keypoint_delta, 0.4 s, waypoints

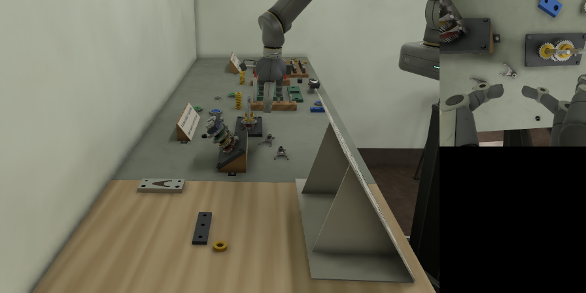R 150 429 1358, -5 100 5, 16 -4 99, 33, tips 0 -29 158, 30 125 157, 0 27 160, -30 125 157. Base. Camera 552, -1 38 92, 100 3 0

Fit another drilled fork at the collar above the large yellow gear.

R517541442479500515527498506t500500501i500500500m500501501r500500500 B500500500
